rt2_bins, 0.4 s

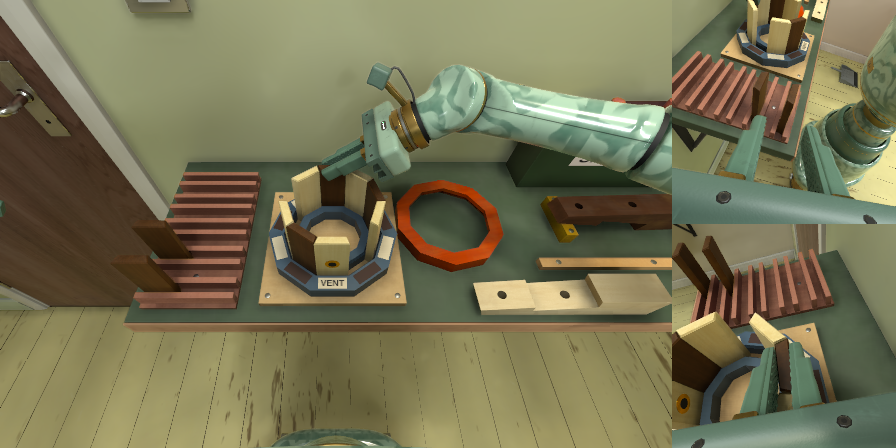R 518 7 121, -1 83 -56, 100 1 -1, 12. L 353 391 198, 10 -83 -55, -99 -13 0, 34. Base. Head 0 54. Camera 152 0 472, 59 0 -81, 0 -100 0

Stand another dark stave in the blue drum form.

0 128 128 127 128 128 126 176 128 128 128 128 128 128 176 128 128 128 128 128
